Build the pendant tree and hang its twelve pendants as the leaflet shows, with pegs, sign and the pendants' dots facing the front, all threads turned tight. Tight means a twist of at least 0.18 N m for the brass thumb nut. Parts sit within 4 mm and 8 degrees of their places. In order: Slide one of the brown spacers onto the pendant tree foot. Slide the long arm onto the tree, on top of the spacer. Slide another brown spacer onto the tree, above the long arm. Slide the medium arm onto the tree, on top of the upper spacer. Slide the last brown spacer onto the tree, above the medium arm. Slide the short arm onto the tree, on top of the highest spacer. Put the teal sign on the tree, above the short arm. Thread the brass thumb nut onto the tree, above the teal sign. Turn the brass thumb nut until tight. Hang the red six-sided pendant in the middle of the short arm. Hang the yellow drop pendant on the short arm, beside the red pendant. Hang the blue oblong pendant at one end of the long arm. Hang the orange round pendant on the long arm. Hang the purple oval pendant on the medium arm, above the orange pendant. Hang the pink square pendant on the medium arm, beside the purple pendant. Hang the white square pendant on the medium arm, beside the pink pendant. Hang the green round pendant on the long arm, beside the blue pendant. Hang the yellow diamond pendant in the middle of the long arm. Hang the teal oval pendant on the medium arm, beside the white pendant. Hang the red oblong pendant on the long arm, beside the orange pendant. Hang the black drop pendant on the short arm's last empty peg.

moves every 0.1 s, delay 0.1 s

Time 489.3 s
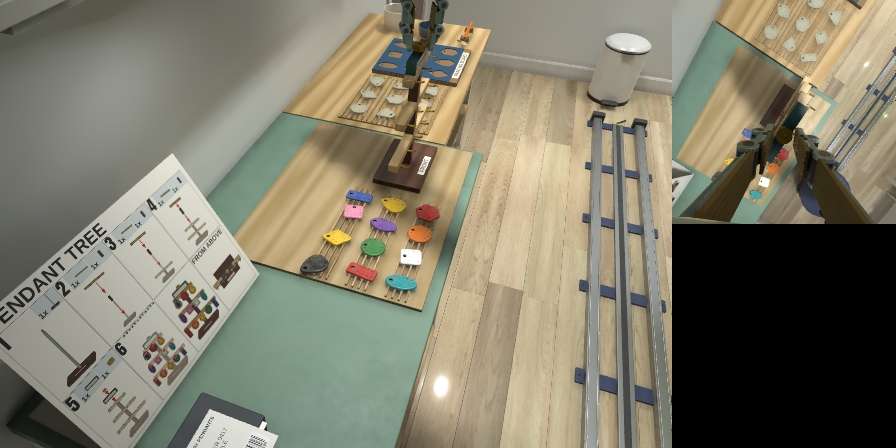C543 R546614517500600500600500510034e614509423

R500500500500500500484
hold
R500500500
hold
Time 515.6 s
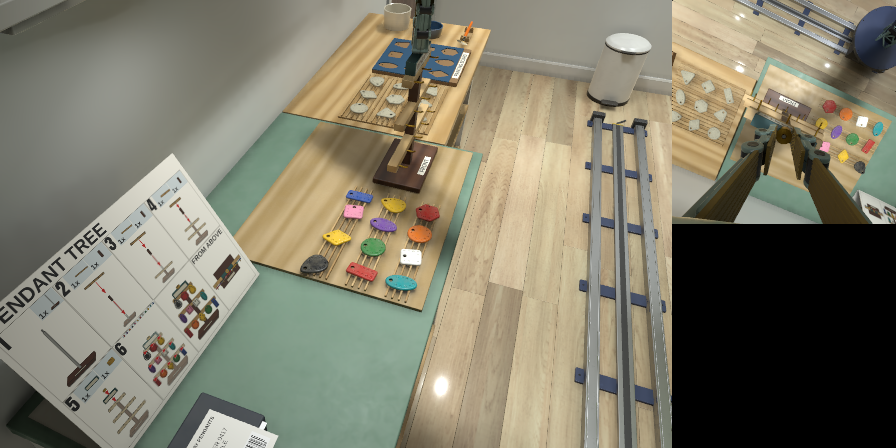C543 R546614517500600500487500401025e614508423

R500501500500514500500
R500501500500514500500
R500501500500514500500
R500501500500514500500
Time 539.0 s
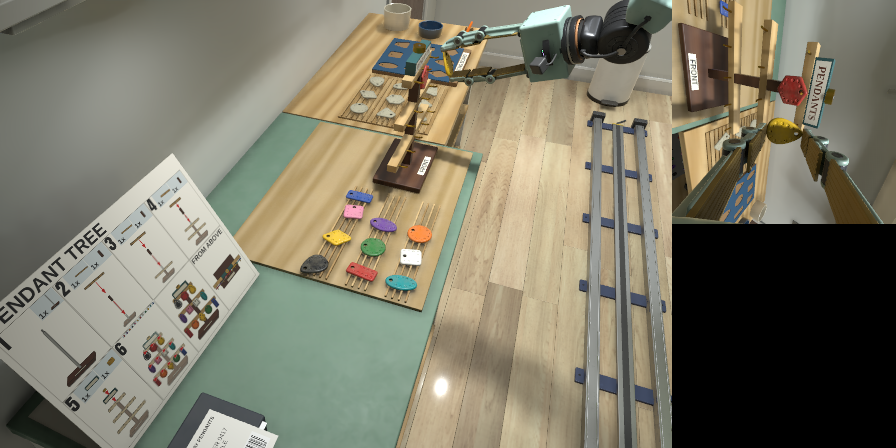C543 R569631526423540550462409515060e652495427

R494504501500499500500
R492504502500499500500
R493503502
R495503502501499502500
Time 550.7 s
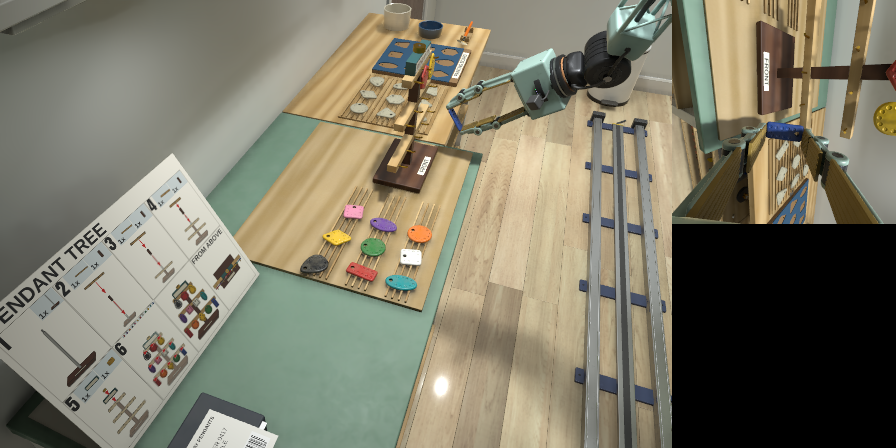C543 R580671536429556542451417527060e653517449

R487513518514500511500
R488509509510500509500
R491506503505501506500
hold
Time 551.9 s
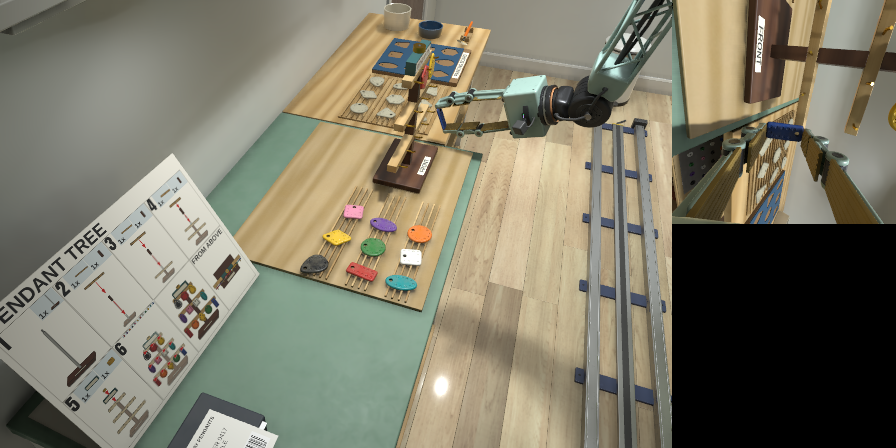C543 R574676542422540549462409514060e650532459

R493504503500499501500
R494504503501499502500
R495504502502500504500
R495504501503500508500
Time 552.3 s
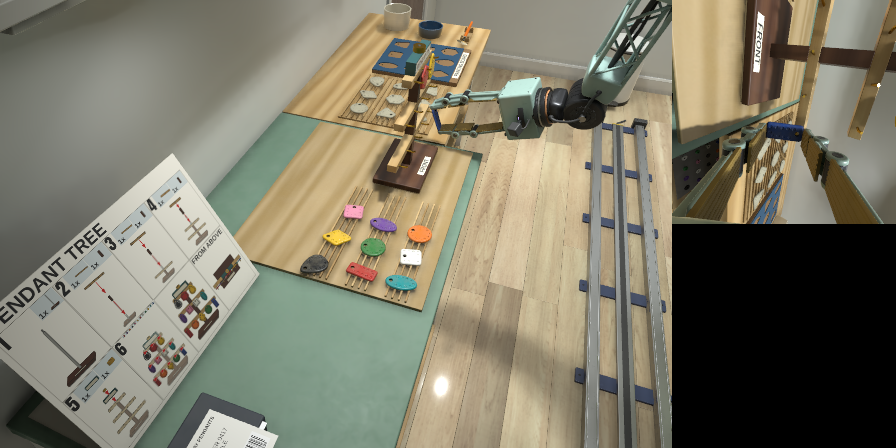C543 R571677543421537548464407512060e649536461

R496504501504500512500
R497504501505500514500
R496504502506500515500
R496503502506500514500
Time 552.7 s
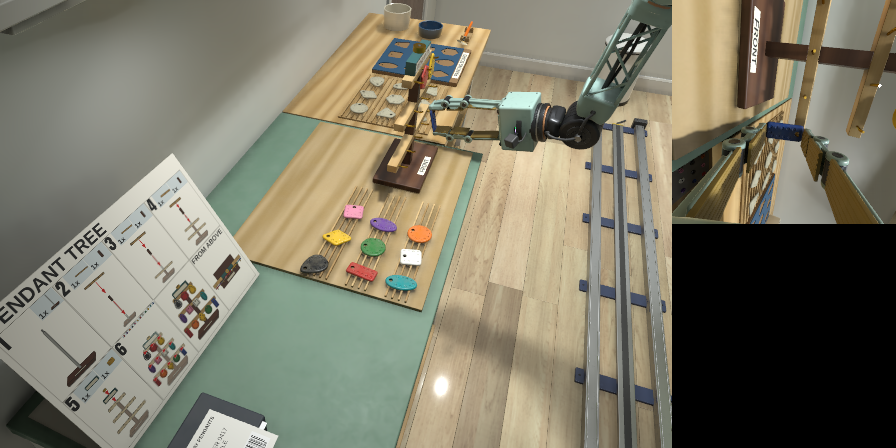C543 R570679543416521550480402507060e649548467

R495503502505500512500
R495502502504500509500
R496502501503500506500
R497502501
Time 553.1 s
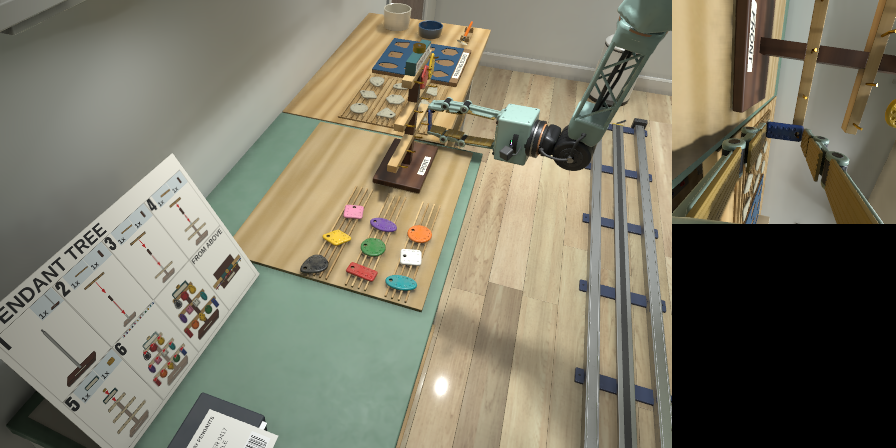C543 R568680544414507551492400501060e648559472

hold
R499500500
hold
hold
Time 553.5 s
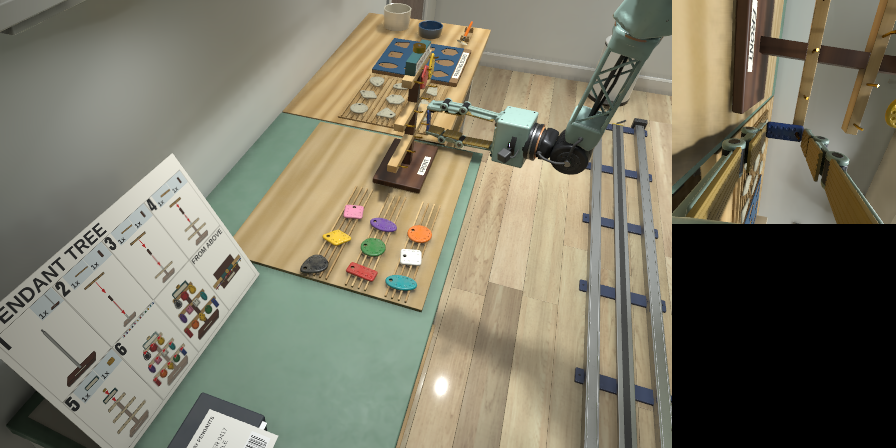C543 R567680544414506551493400501060e647560472

R500500500500500500510
R500500500500500500507
hold
hold
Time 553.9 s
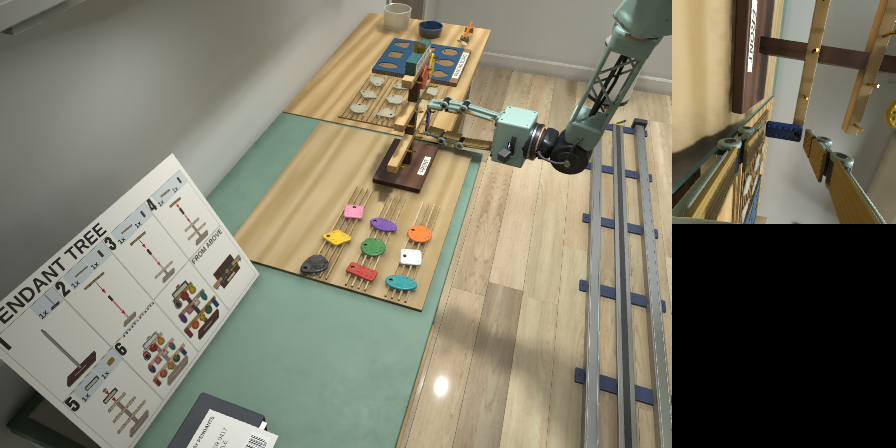C543 R567680544414506551493400501068e647560472

hold
hold
hold
hold
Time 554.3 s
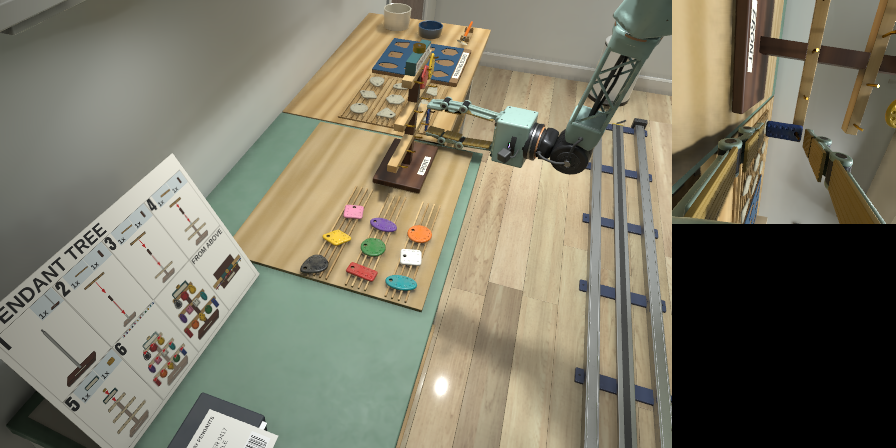C543 R567680544414506551493400501067e647560472

R503500498
R507499496
R512498492498499499500
R515496488496499497496
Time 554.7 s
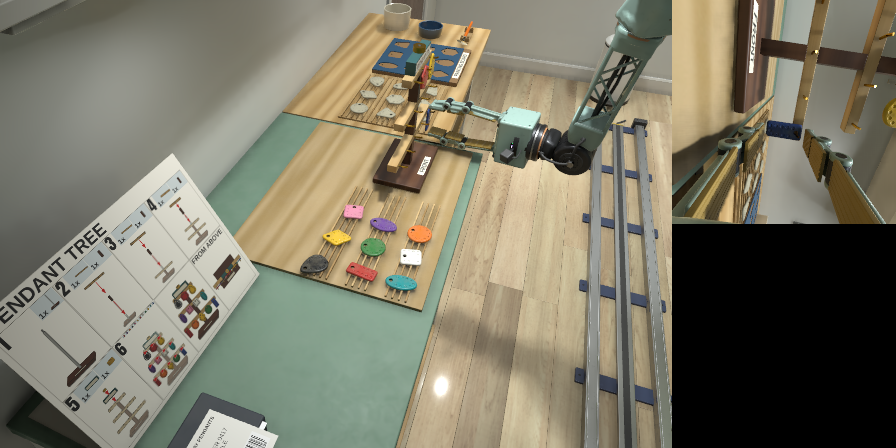C543 R570680542414507551493400502067e649559472

R514490484492498493500
R509485481489496490500
R505479477487495488500
R502476473486496486500
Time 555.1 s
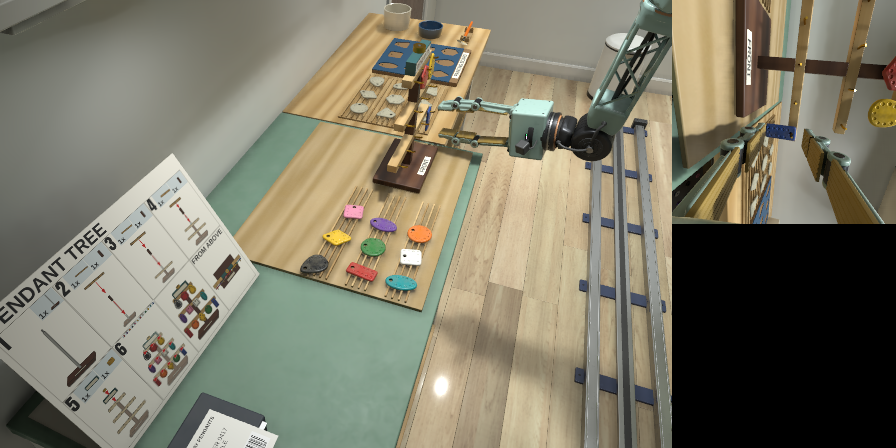C543 R574674535414523546482403514063e654541465

R499473468486496485500
R497473464486495485500
R495476462486495484500
R492479460486496484500
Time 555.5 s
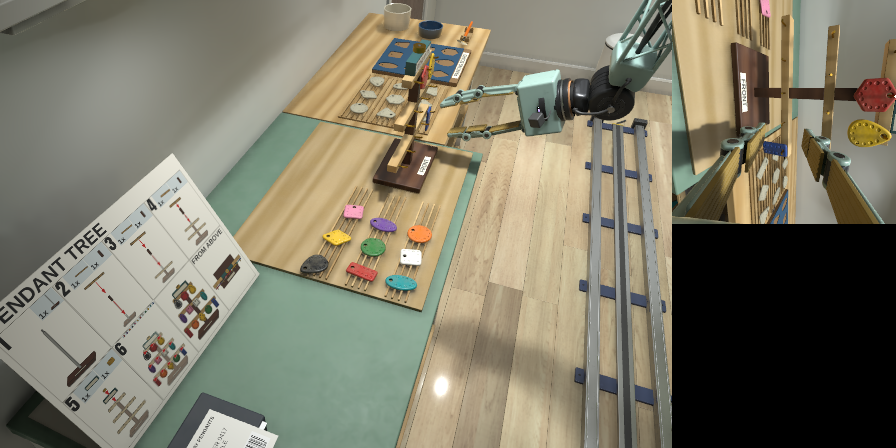C543 R573664521419546535463412530063e653516448

R488485457487496484500
R487491456487496483500
R485497456487496483500
R484502455487496483500
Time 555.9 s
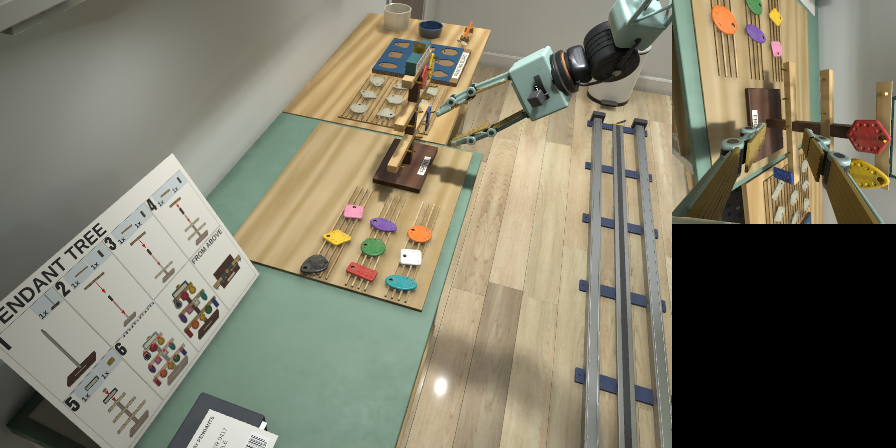C543 R568660503430568522445428542063e647499430

R483508456488497483500
R481512456489497484500
R481514458491498485500
R483516460491498485500
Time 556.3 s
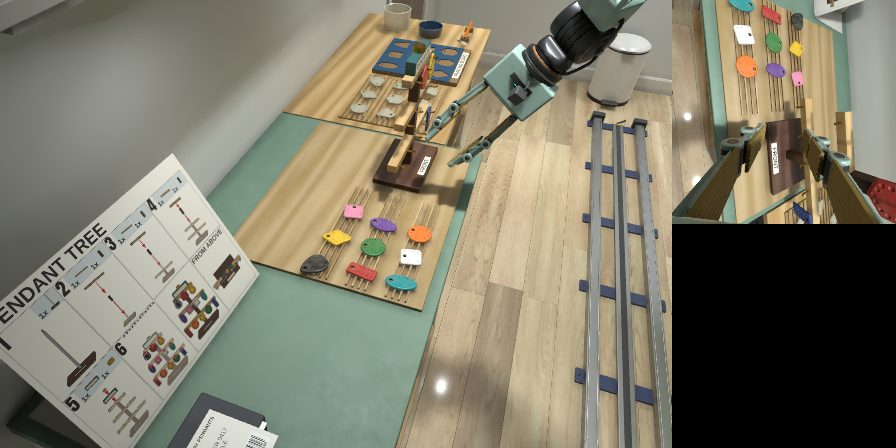C543 R561664485445583509430449550063e637495420

R483517461492498485500
R484518462492498486500
R483518462492499486500
R484519463492499485500
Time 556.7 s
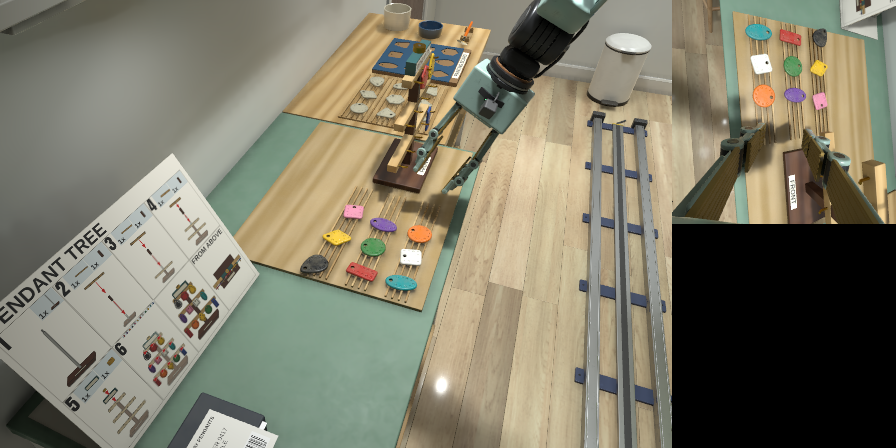C543 R555671469462593498421469553063e624496415

R485519466492500485500
R489519471492500484500
R492518476493500485500
R494513484495500488500
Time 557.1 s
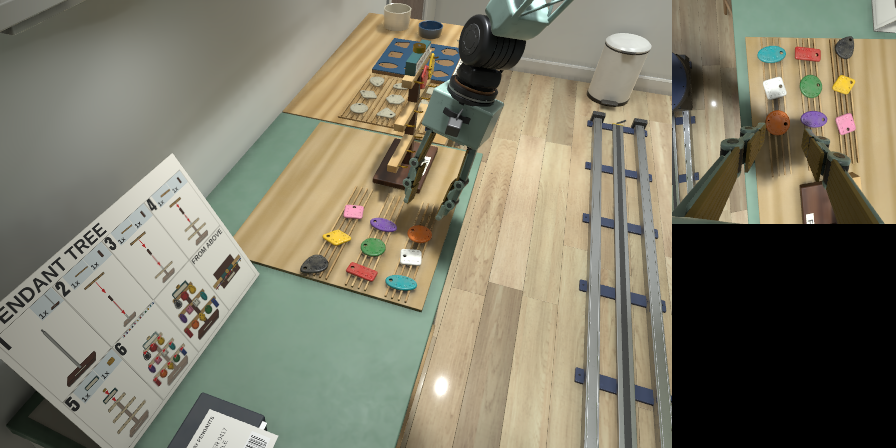C543 R549679457483598489417492555063e610502412

R498509492497500492500
R500503497498500496500
R500502499
hold
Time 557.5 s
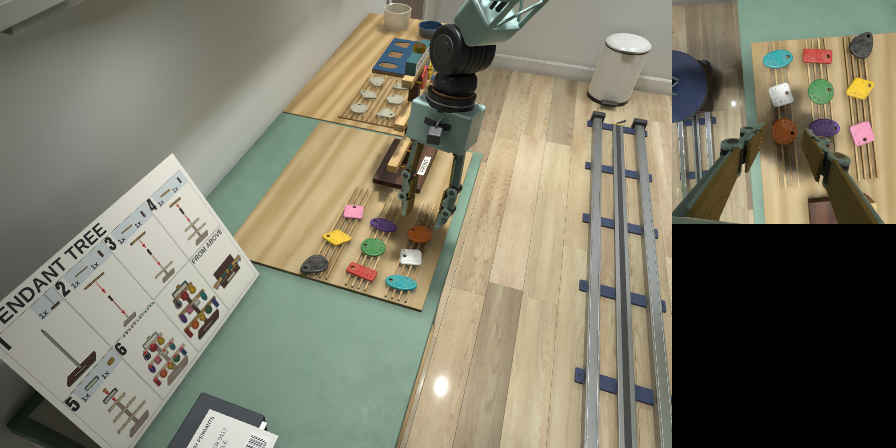C543 R549681455491599486417500555063e606505412

hold
R500504500
R499509500500501500500
R498517499500502500500
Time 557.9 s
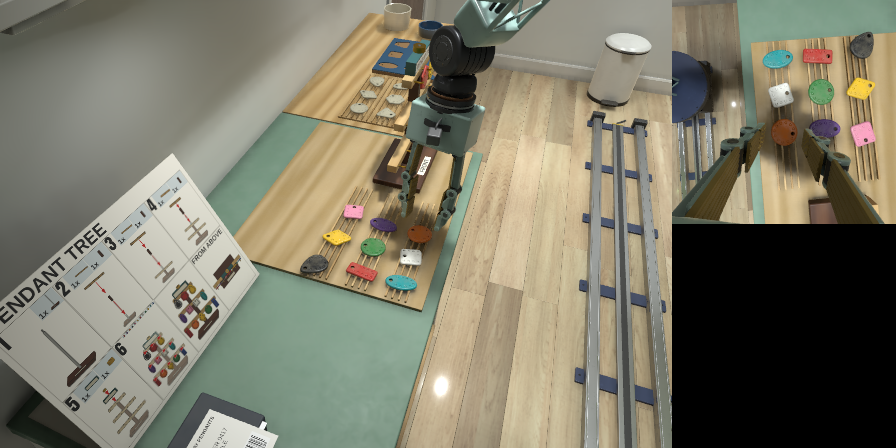C543 R549683455491599486417500555063e605506413

R497520498500503500500
R498520497
R498516498
R499510498
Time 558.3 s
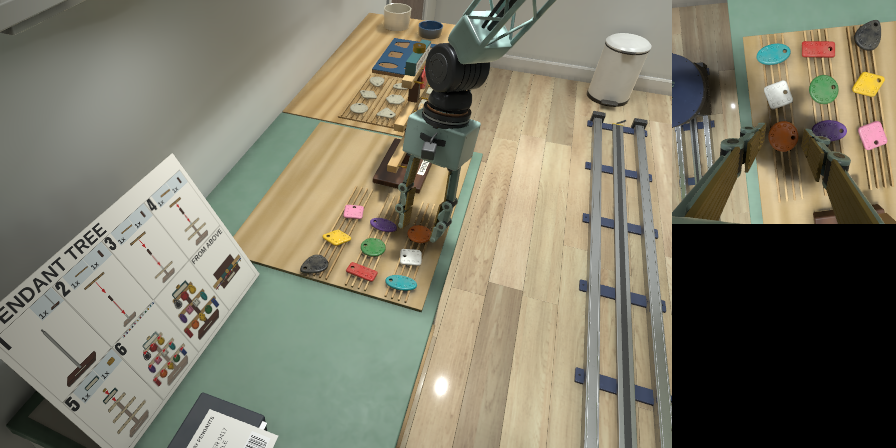C543 R548691454490598486418501558063e602511416

R499505499
hold
hold
hold
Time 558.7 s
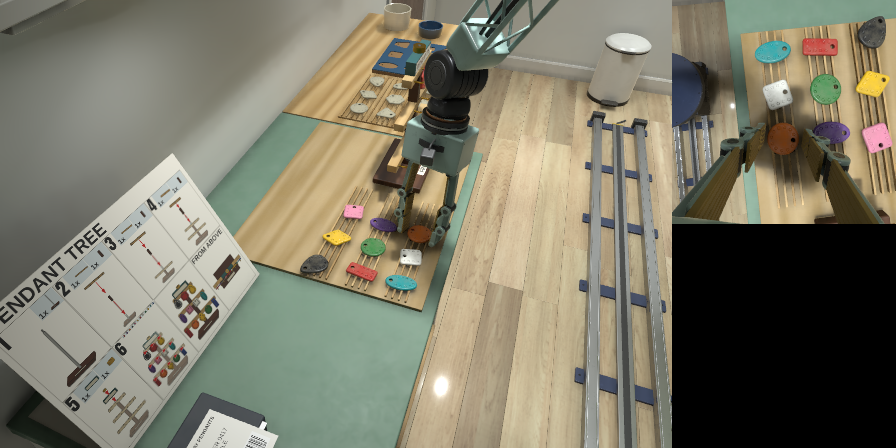C543 R547692454490599486418500558063e601512416

R500500500500500500485
hold
hold
hold
hold
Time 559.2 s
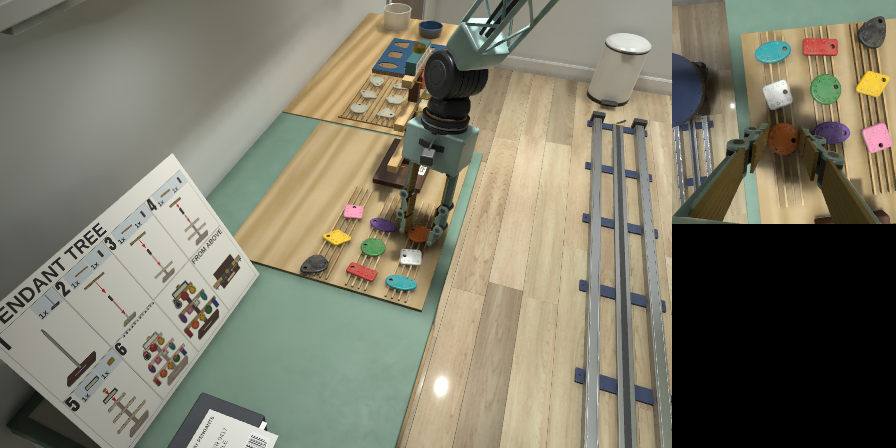C543 R547692454490599486418500558052e601512416

hold
R500500500500500500496
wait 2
R501496500
R501491501500500501500
R503482504500499503500
R505475509500498505500
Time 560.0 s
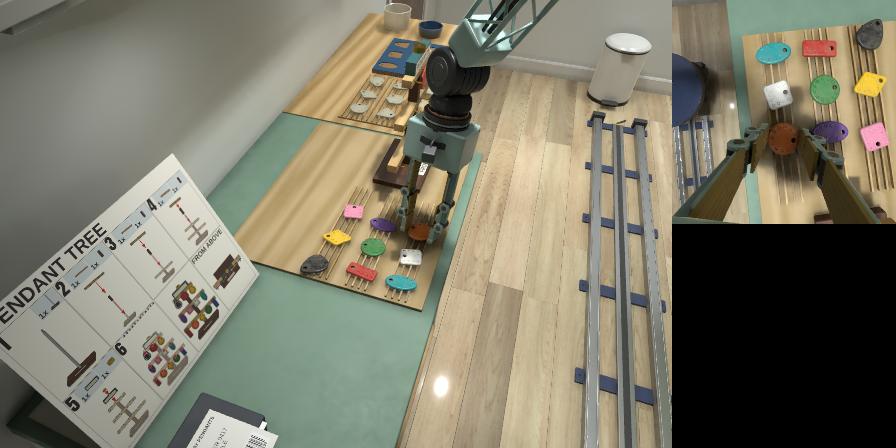C543 R548688454489598486418499557052e603509415

R511470519501497510500
R515471528501497515500
R519476536502496518500
R519481540503496518500
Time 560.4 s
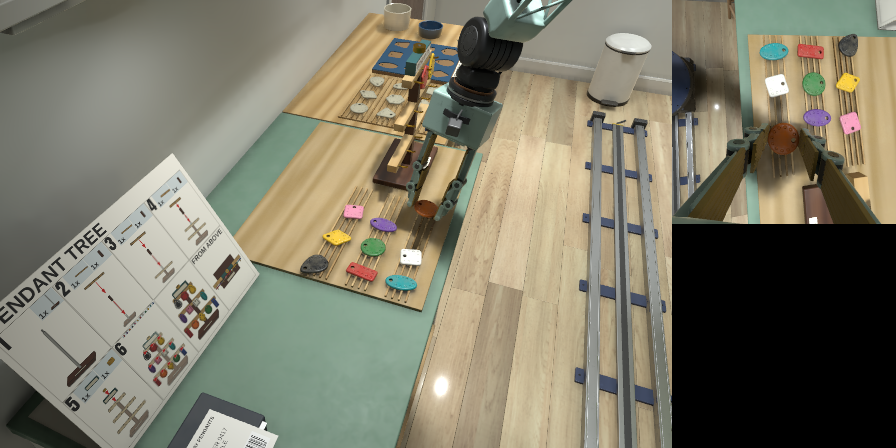C543 R553677464472595488417483553052e618502418

R517486539505496517500
R515489536506497517500
R511492532507498517500
R508494528508498516500
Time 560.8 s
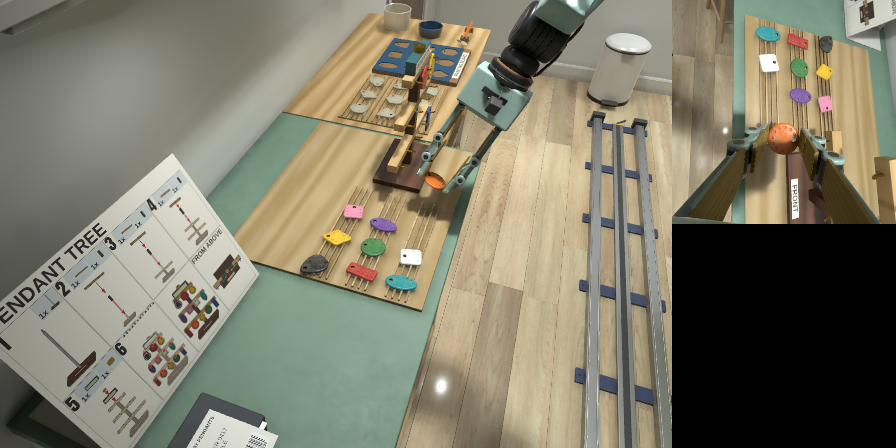C543 R559672479451587492421460547052e632501426

R506497524508498516500
R504499520509498516500
R502499518510499517500
R500500514511499517500
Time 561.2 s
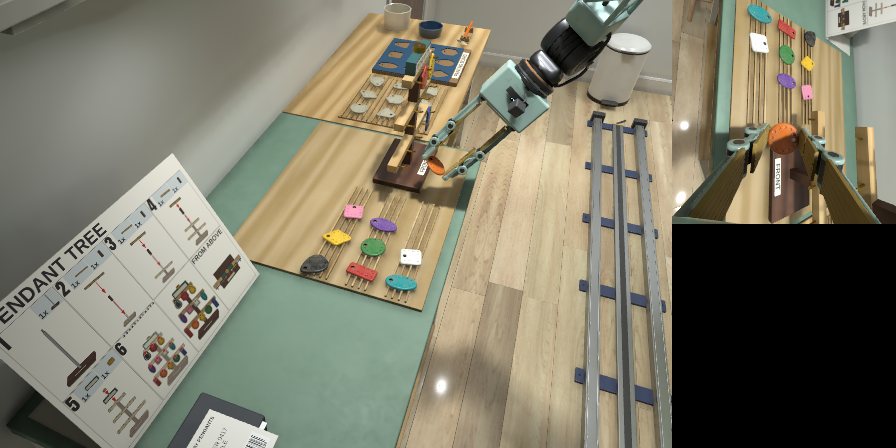C543 R561671488433574501431438538052e640505434

R500502512512499517500
R499503510513499518500
R497504509513499518500
R493505508512500517500
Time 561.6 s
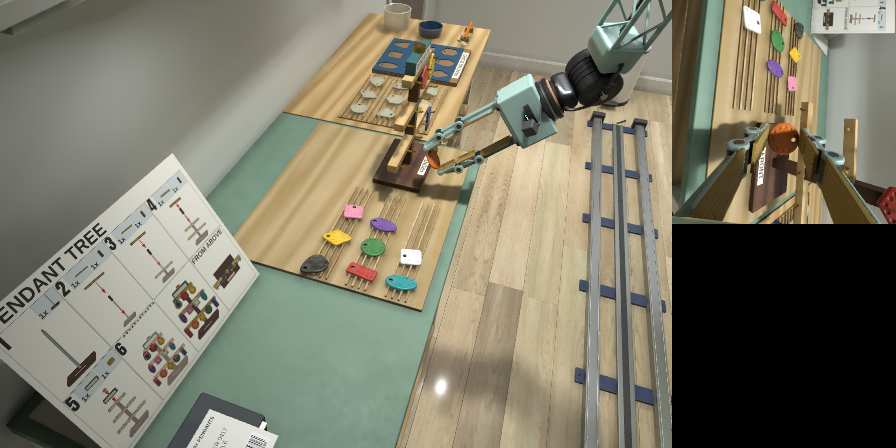C543 R561672493418556512448418525052e644514443

R490507506510500515500
R490506504507500511500
R493505502504500508500
R496502500502500504500
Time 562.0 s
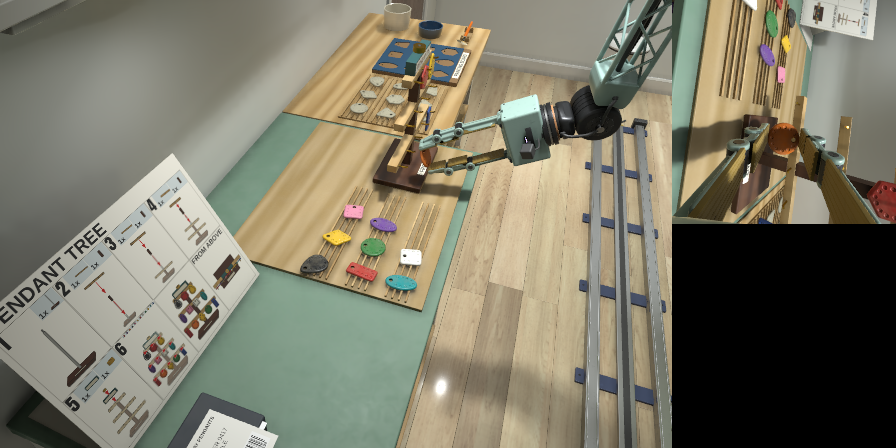C543 R558674495410541517462409515052e643525452

R498502500501500502500
hold
hold
R498500500
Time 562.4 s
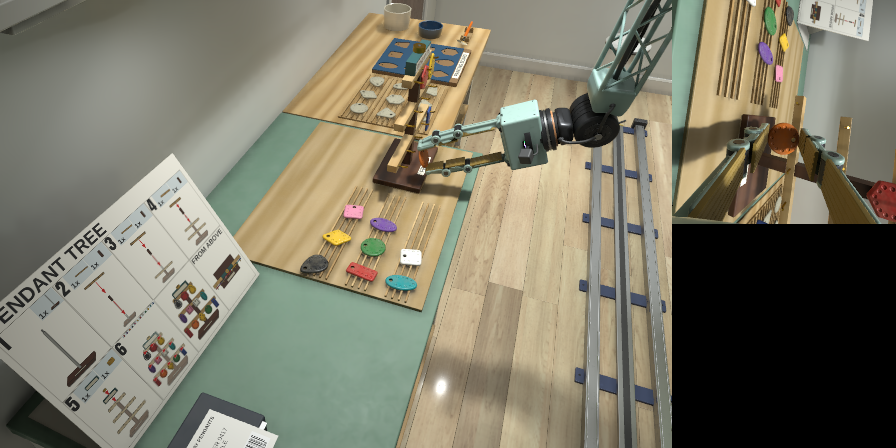C543 R557674496410539517463408514052e643527453

R496501500499500500500
R494503501
R493503502499500500500
R493503502499500501500
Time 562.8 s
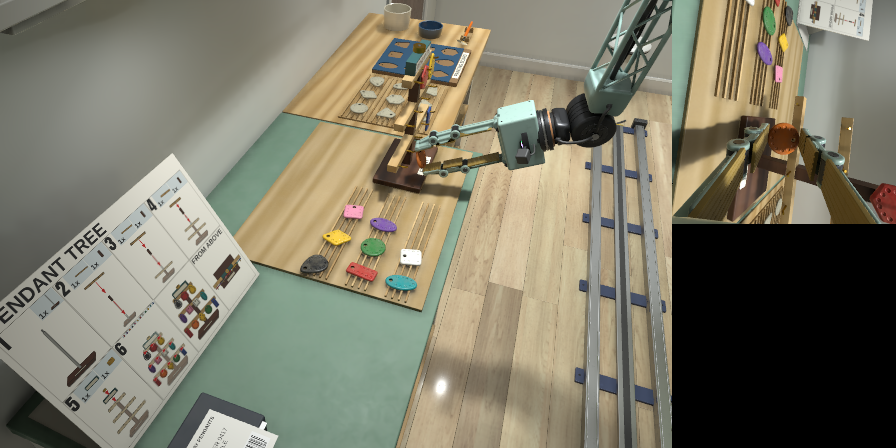C543 R555675496410539517463408515052e641528453

R494503502
R495504501501501504500
R496504501503501507500
R496505501505500511500
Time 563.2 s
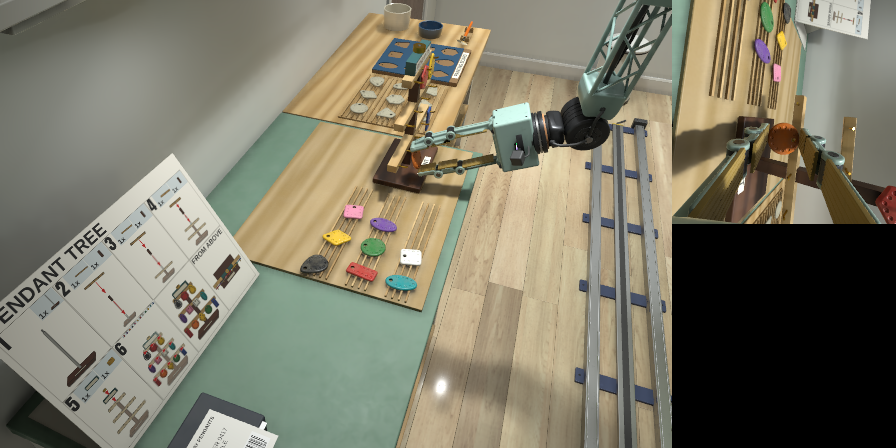C543 R553676497408535518467407515052e640532456

R497504501505500513500
R497505501505500514500
R497504501505500514500
R497503502504499513500
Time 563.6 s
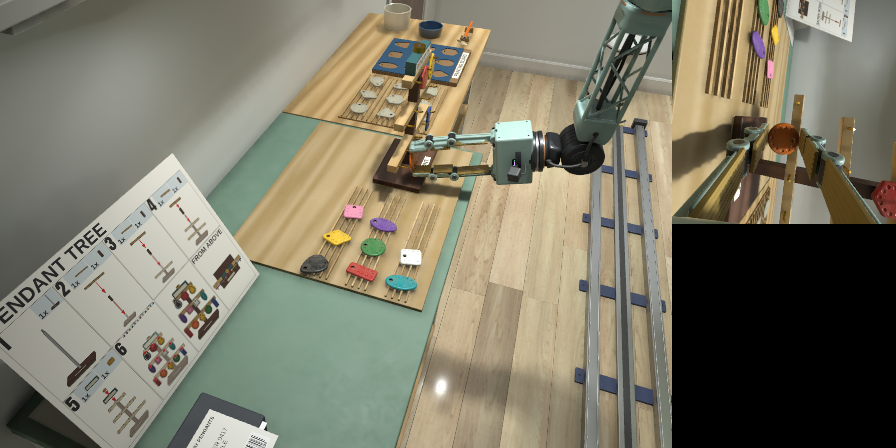C543 R552678497404518520484402508052e639546464

R496502502504499510500
R496501502503500507500
R497501501502501505500
hold
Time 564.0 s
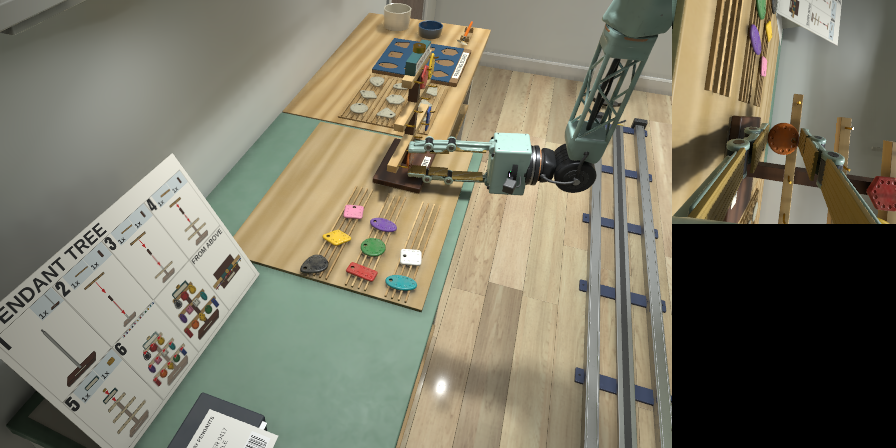C543 R550679498402506520494400504052e637556468

R500501500
hold
hold
R500500500500500500510
R500500500500500500507
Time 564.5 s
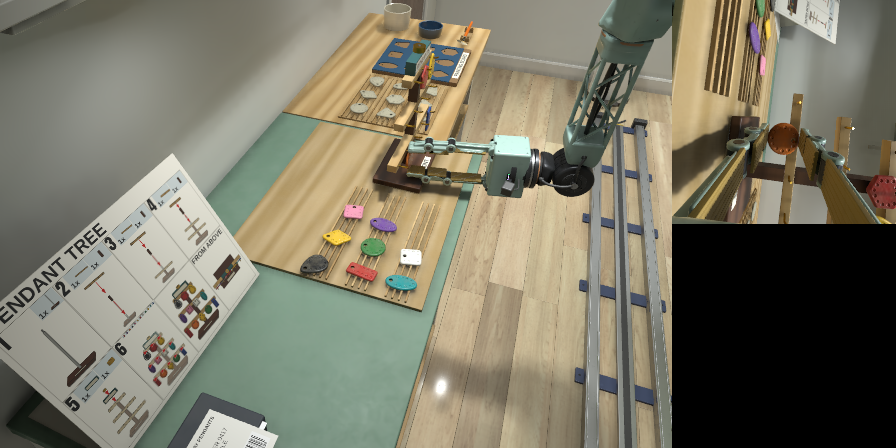C543 R550679498402505520495400504052e637557468

hold
hold
hold
hold
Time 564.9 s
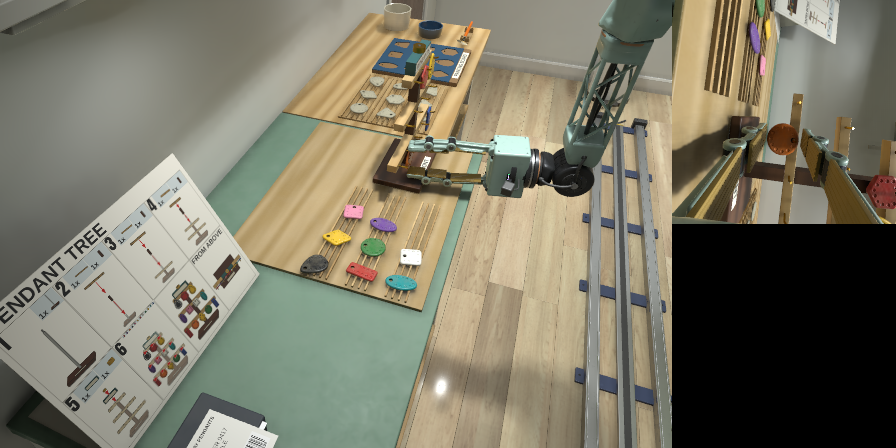C543 R550679498402505520495400504059e637557468

R504499499
R509499498499499499500
R515496494497499498500
R518493490495499496513
R513487483492498492500
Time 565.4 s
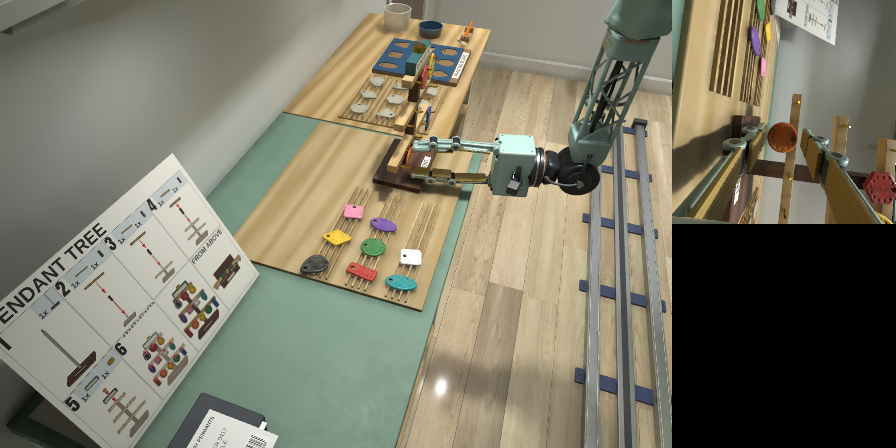C543 R554678496402507519494400506059e642553467

R505482477489496488500
R494481472488496484500
R487482471489496482500
R481487472490497480500
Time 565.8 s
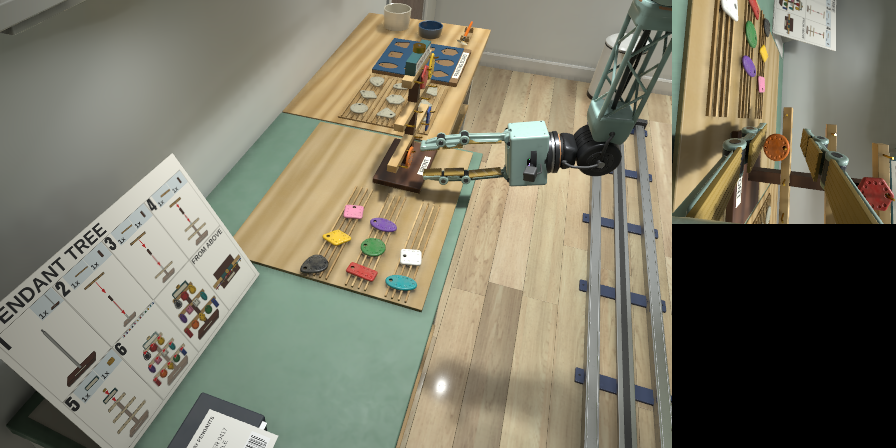C543 R555671487404526514477405520065e641530455

R479492475491498480500
R477497477492498480500
R476500479492499479500
R477503482493500479500
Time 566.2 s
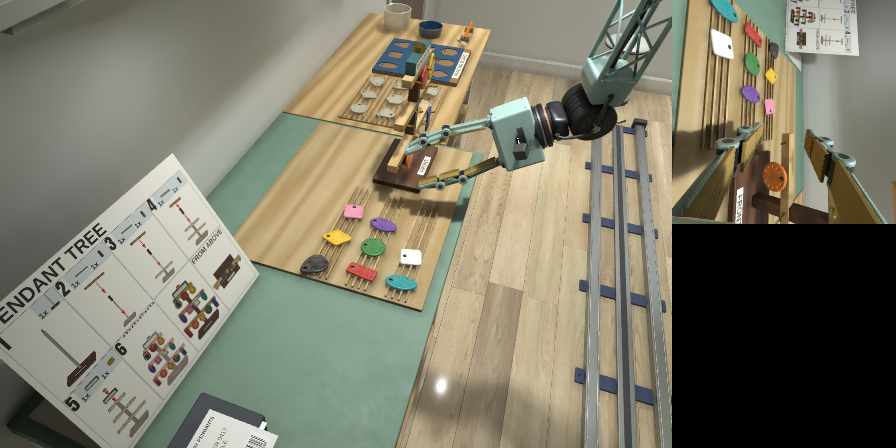C543 R546669477414551506453417531072e633511436

R478505483494500479500
R480507485495500479500
R481507487495501480500
R485507489496501482500
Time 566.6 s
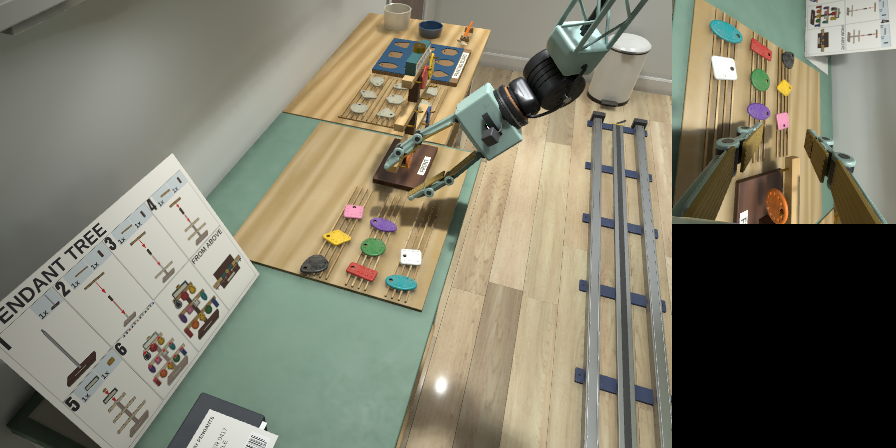C543 R538671470431573501433436537072e622503423

R487507491497501484500
R490506492498501485500
R491506493498501486500
R492506493498501487500
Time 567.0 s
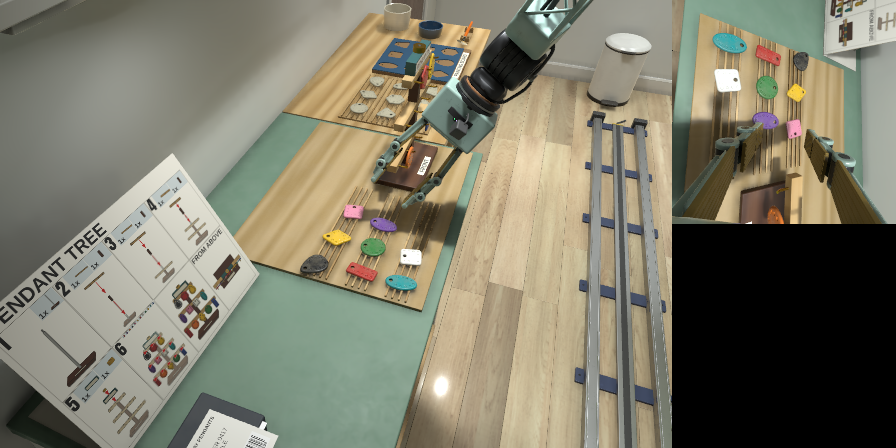C543 R533674467449586498421454541072e614503416

R494506494498502488500
R495506494498502487500
R495507494498501486500
R495507494498501486500
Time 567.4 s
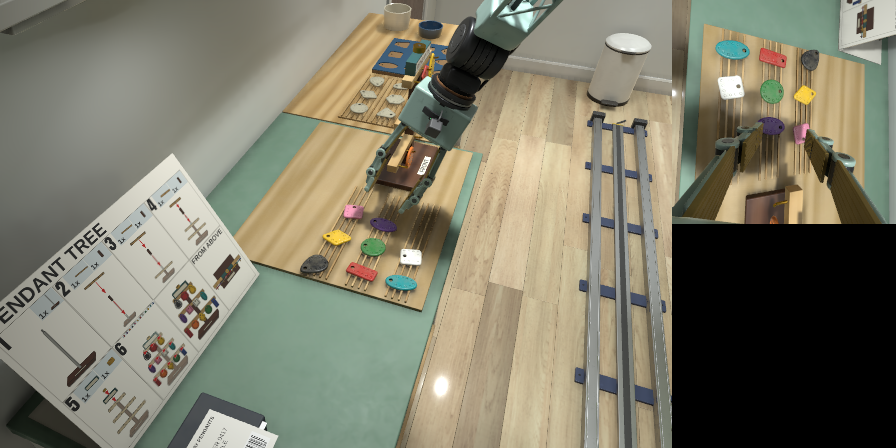C543 R530676464465594495415470543072e607505412

R497508495498502485500
R498510495498502483500
R498509496498502483500
R499508498499502487500
